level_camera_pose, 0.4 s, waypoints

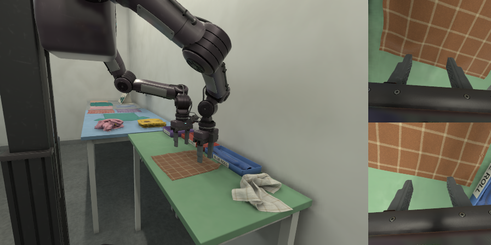R 97 303 739, 0 100 0, 69 0 72, 57. L -4 302 916, 0 100 0, -77 0 -64, 57. Base. Camera 365, 1 21 98, 100 -3 0
R524576435500600500569500572057 L499575479500600500423500436057 B500500500

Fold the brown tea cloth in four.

R516578435500600500588500548057 L494578475500600500413500452057
